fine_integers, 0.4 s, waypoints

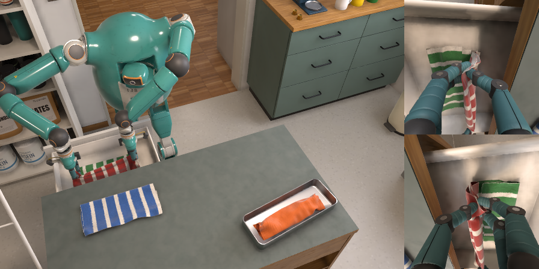R 403 -370 841, 9 0 -100, -100 2 -9, 0, tips 0 3 143, 12 18 143, -12 11 150. L 394 -120 842, 9 0 -100, 100 -1 9, 0, tips 0 -2 143, 12 -9 149, -12 -19 144. Base. Camera 1396 -153 2101, -62 22 -76, 34 94 -1
40310,-36979,84113,-21570,21963,-901,0,0,283,14304,1152,1825,14287,-1152,1107,14979,39399,-11976,84222,21869,21643,987,0,0,-236,14333,1151,-890,14874,-1152,-1927,14389,0,0,0

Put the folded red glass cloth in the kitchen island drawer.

34577,-36916,78654,-21493,21872,-1050,36,0,2259,12968,1152,1595,14209,-1152,-2001,13443,33850,-11838,78705,21842,21613,1149,0,0,-2276,12939,1152,1955,13418,-1151,-1575,14258,1,-19,-1
